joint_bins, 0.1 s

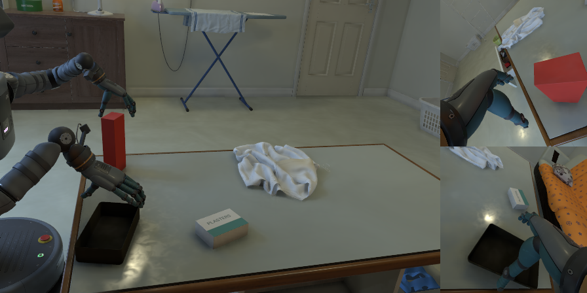R joints 20 59 -7 129 48 -91 53, 421 -266 107, 4 14 -99, 96 -26 0, 96, tips 15 -33 110, 21 126 111, 4 127 112, -13 127 108, -29 120 90. L joints 69 66 -47 124 67 -92 49, 432 230 185, 0 0 -100, -100 0 0, 96, tips 15 12 123, 21 -106 124, 4 -106 125, -13 -107 122, -28 -104 102. Torso joints 312. Camera 453 -1188 671, 25 88 -40, 97 -24 7

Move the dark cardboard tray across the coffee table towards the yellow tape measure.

117 130 134 129 127 134 127 255 128 128 128 128 128 128 128 128 128 128 128 128 128 128 128 128 128 128 128 128 128 128 255 128 128 128 128 128 128 128 128 128 128 128 128 128 128 128 128
